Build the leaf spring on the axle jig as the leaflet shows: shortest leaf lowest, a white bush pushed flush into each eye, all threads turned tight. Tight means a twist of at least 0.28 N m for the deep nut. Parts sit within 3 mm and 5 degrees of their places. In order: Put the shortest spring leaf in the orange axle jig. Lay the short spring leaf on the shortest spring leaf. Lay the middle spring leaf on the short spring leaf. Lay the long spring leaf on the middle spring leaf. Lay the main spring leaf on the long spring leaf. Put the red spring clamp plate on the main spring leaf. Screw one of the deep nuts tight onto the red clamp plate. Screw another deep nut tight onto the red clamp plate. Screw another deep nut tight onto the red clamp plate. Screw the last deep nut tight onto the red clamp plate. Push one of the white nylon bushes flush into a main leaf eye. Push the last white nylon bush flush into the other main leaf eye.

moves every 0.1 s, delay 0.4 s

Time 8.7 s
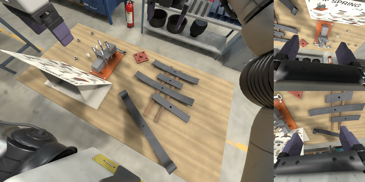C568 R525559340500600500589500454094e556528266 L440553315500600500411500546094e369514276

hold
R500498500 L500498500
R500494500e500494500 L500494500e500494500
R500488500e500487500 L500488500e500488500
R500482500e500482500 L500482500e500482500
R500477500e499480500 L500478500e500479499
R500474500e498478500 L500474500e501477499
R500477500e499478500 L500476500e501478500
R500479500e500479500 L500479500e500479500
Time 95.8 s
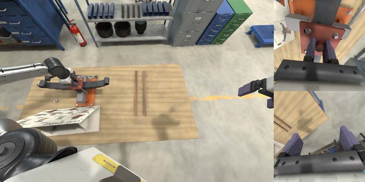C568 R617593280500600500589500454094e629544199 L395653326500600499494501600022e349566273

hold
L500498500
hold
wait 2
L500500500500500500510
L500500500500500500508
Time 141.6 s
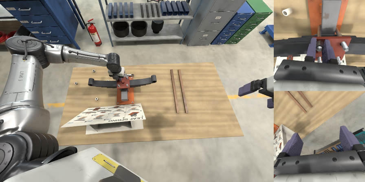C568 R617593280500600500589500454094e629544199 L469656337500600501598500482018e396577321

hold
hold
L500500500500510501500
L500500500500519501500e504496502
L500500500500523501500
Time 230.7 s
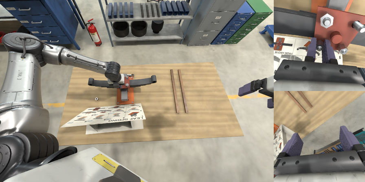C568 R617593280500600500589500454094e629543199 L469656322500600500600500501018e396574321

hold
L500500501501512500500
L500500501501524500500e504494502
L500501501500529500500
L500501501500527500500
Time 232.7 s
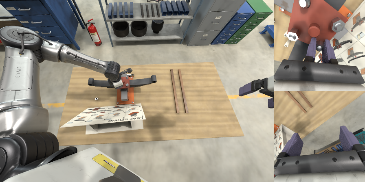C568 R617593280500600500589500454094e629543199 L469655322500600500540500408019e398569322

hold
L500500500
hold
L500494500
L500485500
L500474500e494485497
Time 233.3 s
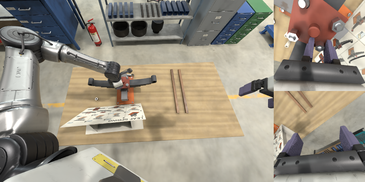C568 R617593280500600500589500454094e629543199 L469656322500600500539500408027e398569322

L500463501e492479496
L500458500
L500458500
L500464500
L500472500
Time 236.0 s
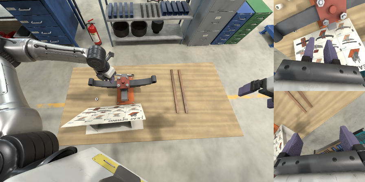C568 R617593280500600500589500454094e629544199 L460631321507600495591491461027e378565311

L473500497496458502500e479504475
L473500497496458503500e480502476
L472499497496458503500e481499475
L472498497497459503500e482498475
L472497497498461504500
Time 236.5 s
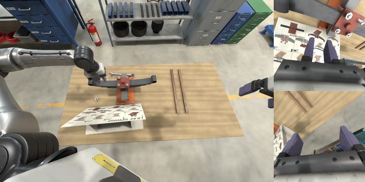C568 R617593280500600500589500454094e629543199 L448631320511599494594492533027e366569300

L473496496498462504500
L474495496498464504500
Re500500500 L475495496499466504500e488491478
L477495496499468504500e490489480
L478495496500471503500e492489481
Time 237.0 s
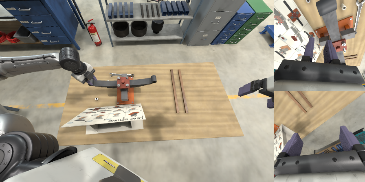C568 R617593280500600500589500454094e629544199 L433630318509599496546500589027e356569286

L481495497500475503500e494491484
L484495496500478503500
L486496497500482503500
L489496498501485502500
L492497499501489501500
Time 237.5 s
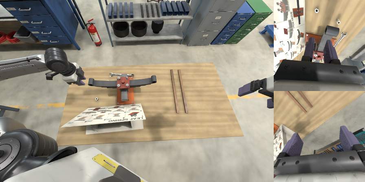C568 R617593280500600500589500454094e629544199 L420628316505600498486502599027e350565275

L495498499500493501500
L497499499
L499500500500499500500
hold
hold
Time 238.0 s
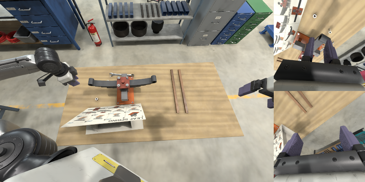C568 R617593280500600500589500454094e629544199 L413625314501600500456500590027e347562269

hold
L501512498501500499503
L501525497502500497500
L502539495502500496500
L503548494503500495500
L503553493504500494500
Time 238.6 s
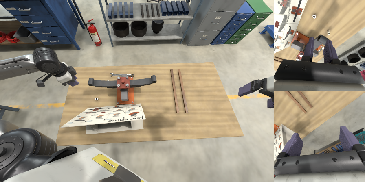C568 R617593280500600500589500454094e629544199 L413626314501600500453500588027e347562268

L503554493504500493500
L503554493503500493500
L504553494503500493500
L506552495504500494500
L507549497504500494500
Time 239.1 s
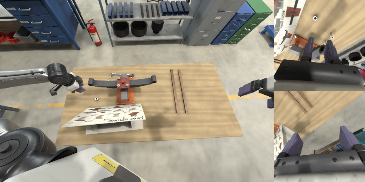C568 R617593280500600500589500454094e629544199 L414646312508600505453500588030e348563271

L507538498503500495500
L505526499502500497500
L503513500
hold
L500500500500500500500
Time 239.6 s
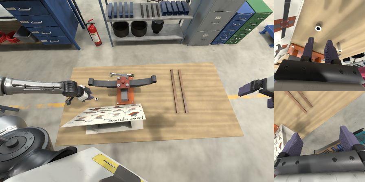C568 R617593280500600500589500454094e629544199 L417674309520597511453500588030e353572282

hold
L500502500
L503511502
L505520504500501500500
L506520504
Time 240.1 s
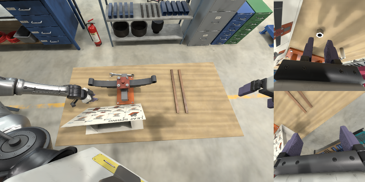C568 R617593280500600500589500454094e629544199 L418682309523597512453500588030e356576285

L504515502
L502512501
L502511501
L502507501
hold
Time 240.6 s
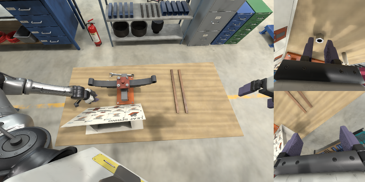C568 R617593280500600500589500454094e629544199 L420689310523597512454500589030e359581289

L500500500
hold
L500500500500500500470
hold
L500500500
hold
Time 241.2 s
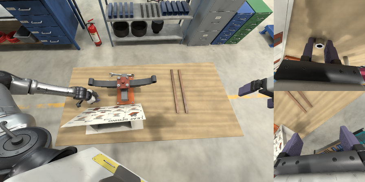C568 R617593280500600500589500454094e629544199 L421693310523597512454500589030e361584291

hold
hold
L500498500
L500488500
L500476500
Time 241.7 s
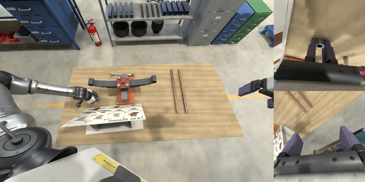C568 R617593280500600500589500454094e629544199 L421693310523597512454500589018e361584291

L500464501
L500455501
L500449500
L500447500
L500447500
L500447500e486480472
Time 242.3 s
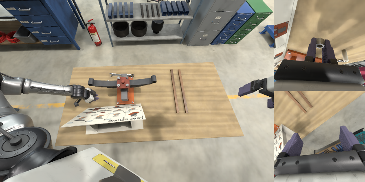C568 R617593280500600500589500454094e629544199 L421681310523597512454500589018e356576285

L500447500e488483472
L501447501499499499500e490485474
L507450504e493490483
L515457507500498500500
L529475513
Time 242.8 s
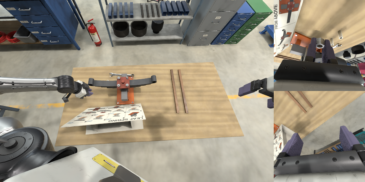C568 R617593280500600500589500454094e629544199 L421655310523597512454500589018e349565274

L542494519500498500500
L549506522500498500500
L549510522500498500500
L548511521
L548510521501498500500
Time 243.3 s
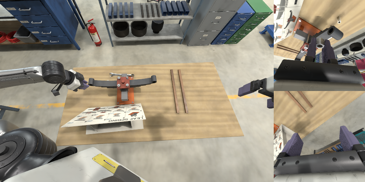C568 R617593280500600500589500454094e629544199 L429633314523597512452500587018e350565276

L549510521
L548510521500498500500e542519538
L548510521e542516534
L547510521500499500500e543515530
L543510519501499499500e540513524
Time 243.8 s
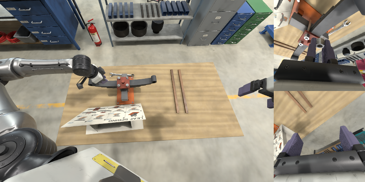C568 R617593280500600500589500454094e629544199 L452637324522597513449500586018e365576298

L536510516501498499500
L525512511
L515513507
L506509503
hold
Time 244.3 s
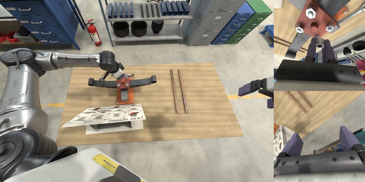C568 R617593280500600500589500454094e629544199 L477643335522597513447500585018e388585315

hold
L500500500
L500501500
L500505500499500501500
L500510500
